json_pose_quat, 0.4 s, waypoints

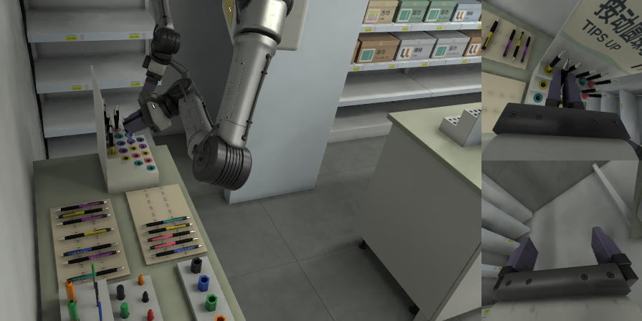R 303 -221 143, 31 -4 -95, 14 99 0, 94. L 342 156 211, 85 9 -52, 30 -89 34, 8. Base. Camera 249 1186 871, -17 -79 -59, -98 12 12
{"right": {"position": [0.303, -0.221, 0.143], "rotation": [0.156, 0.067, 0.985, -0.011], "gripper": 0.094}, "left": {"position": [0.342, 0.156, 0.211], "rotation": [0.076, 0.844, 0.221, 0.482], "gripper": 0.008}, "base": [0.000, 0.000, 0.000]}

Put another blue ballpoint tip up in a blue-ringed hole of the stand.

{"right": {"position": [0.303, -0.220, 0.143]}, "left": {"position": [0.363, 0.098, 0.213], "rotation": [0.040, 0.824, -0.017, 0.564], "gripper": 0.000}}
